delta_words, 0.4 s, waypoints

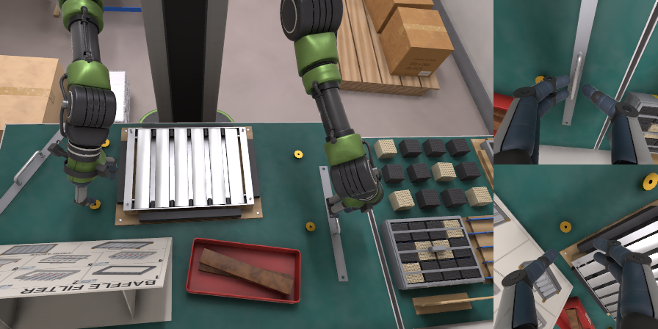R -238 782 316, 0 100 0, 33 1 94, 53, tips 0 -36 146, 12 34 147, -12 35 147. L 364 810 299, -1 100 1, 99 1 15, 17, tips 0 17 143, 12 -17 145, -12 -17 145. Base. Camera 877, 12 88 45, 99 -14 0

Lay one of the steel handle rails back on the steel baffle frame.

R down 1 close 1t500500500i500501500m500500500 L right 3 down 12 near 1 cw 2 tipright 1 open 7t500504502i500497502m500498502 B500500500
